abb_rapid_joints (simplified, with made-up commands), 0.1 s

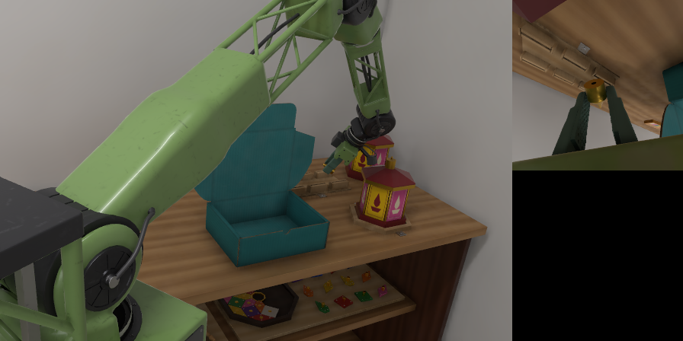R joints 6 59 80 49 46 28, 1041 31 120, 15 52 -84, -92 -24 -31, 26. Torso joints 767. Base. Camera -297 -432 681, 82 43 -39, 50 -86 9
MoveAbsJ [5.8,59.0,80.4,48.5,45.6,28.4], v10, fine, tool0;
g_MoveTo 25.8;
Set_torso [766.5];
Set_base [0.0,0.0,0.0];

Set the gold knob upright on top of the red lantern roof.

MoveAbsJ [7.2,58.2,82.0,59.0,46.3,24.6], v500, fine, tool0;
g_MoveTo 0.4;
Set_base [0.1,0.0,0.0];
